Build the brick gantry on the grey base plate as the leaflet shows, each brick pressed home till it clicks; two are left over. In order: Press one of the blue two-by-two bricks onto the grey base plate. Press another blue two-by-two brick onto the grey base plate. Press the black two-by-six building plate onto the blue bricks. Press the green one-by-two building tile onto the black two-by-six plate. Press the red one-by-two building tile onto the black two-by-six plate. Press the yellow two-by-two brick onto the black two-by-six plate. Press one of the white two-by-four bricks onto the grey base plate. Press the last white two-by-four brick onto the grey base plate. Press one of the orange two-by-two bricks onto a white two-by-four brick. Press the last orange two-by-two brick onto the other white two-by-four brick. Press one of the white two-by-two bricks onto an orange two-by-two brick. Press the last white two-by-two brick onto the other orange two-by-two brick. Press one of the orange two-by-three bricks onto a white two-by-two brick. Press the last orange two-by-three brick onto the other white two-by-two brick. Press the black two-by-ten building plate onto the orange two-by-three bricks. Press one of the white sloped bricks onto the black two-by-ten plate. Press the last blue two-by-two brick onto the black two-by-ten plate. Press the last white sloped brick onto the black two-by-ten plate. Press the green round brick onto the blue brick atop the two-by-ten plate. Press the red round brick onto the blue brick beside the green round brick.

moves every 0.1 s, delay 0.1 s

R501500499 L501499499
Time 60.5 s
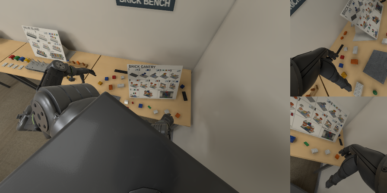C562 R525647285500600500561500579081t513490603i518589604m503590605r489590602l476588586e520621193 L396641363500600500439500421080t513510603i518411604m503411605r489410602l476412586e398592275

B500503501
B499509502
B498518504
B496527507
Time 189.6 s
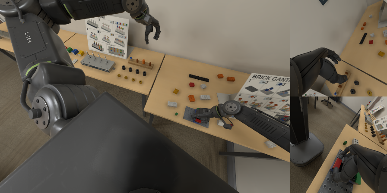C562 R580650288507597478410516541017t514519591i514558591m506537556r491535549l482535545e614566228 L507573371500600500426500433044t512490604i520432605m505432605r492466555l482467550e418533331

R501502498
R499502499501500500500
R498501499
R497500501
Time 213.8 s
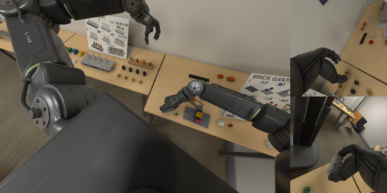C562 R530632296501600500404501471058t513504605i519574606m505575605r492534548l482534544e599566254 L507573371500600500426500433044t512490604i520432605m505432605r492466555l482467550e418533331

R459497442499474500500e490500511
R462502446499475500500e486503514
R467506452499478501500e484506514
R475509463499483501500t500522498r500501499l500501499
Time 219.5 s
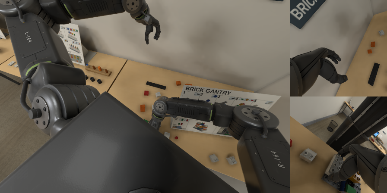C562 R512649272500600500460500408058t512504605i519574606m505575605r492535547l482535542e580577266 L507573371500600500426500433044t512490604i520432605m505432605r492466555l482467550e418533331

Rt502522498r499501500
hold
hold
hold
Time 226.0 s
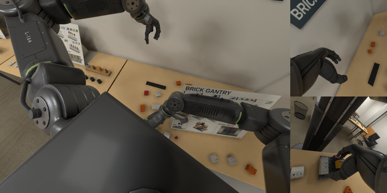C562 R512630278500600500410500456052t513507605i520572605m505571605r491534555l482532550e595567258 L507573371500600500426500433044t512490604i520432605m505432605r492466555l482467550e418533331

R506483526500539500500e516484489
R507486529500540501500i500501500m500502500e513484491
R507491530500540501500
R507495531501540501500
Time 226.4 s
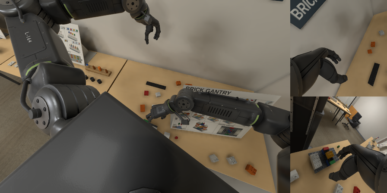C562 R514626289500600499400500505054t513506605i520573605m505573605r491533555l482532550e599562255 L507573371500600500426500433044t512490604i520432605m505432605r492466555l482467550e418533331

R507499531501539500500
R507503530501539500500
R507507530500539500500
R506511529501540500500
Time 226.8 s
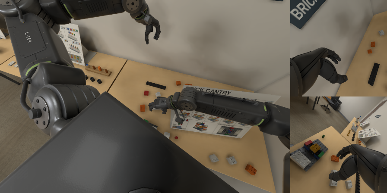C562 R516626298500600499409500542054t513506605i520573605m505573605r491533555l482532550e600561255 L507573371500600500426500433044t512490604i520432605m505432605r492466555l482467550e418533331

R506515528501540500500
R506519525501540500500
R506523522501540500500
R505526519501540499500
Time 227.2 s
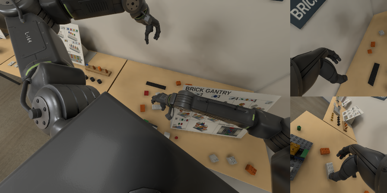C562 R518633308499600499441500581054t513506605i520573605m505573605r491533555l482532550e598573253 L507573371500600500426500433044t512490604i520432605m505432605r492466555l482467550e418533331

R504528516501541499500
R503531512501541499500e475544496
R502530508501538499500e474539497
R501528504501533499500e476529500
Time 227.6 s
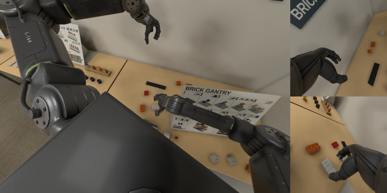C562 R519642312499600499481501598054t513506605i520573605m505573605r491533555l482532550e591587251 L507572371500600500426500433044t512490604i520432605m505432605r492466555l482467550e418533331

R500523501501526499500e480521501
R500518499501517499500
R500513498
hold
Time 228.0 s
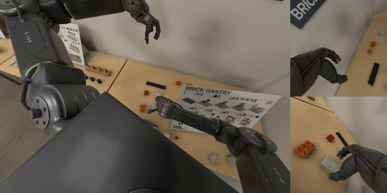C562 R519647312499600500500500600054t513506605i520573605m505573605r491533555l482532550e585592251 L507572371500600500426500433044t512490604i520432605m505432605r492466555l482467550e418533331

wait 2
R500500499
hold
R500500499t500502500i500497500m500497500
R499505501t500504500i500495500m500495500
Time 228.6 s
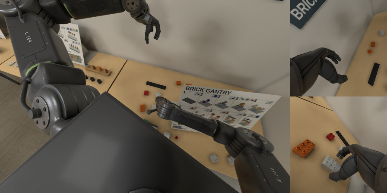C562 R519648312500600500501500600053t513506605i520572605m505572605r491533555l482532550e585593251 L507572371500600500426500433044t512490604i520432605m505432605r492466555l482467550e418533331

R499510503500499500500m500495500
R499514503t500504500i500495500m500495500
R500514501t500504500i500495500m500495500
R500511499t500504500i500495500m500495500
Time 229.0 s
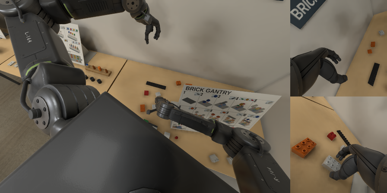C562 R519652314500600500500500600042t513511605i520566605m505566605r491533555l482532550e583594251 L507572371500600500426500433044t512490604i520432605m505432605r492466555l482467550e418533331

R500507498t500504500i500495500m500495500
Rt500504500i500495500m500495500
Rt500504500i500495500m500495500
Rt500505500i500495500m500495500
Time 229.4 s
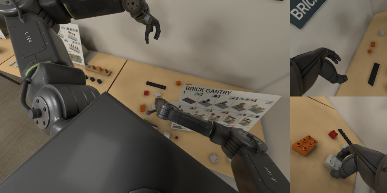C562 R519654313500600500500500600032t513516605i520560605m505560605r491533555l482532550e583595251 L507572371500600500426500433044t512490604i520432605m505432605r492466555l482467550e418533331

Rt499505500i500495500m500495500
Rt499500500m500499500
Rt500508498i499496499m500496498
Rt501517496i499493498m500493497r500500498l501501498
